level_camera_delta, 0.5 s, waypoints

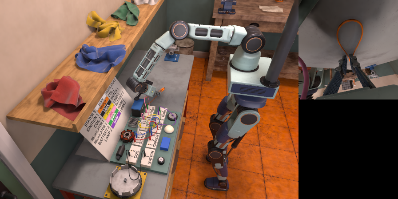R 20 899 1087, 44 69 57, -79 0 61, 12. Base. Camera 1721, -2 66 75, 100 3 0

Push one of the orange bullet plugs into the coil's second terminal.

R508501510500502500504 B500500500
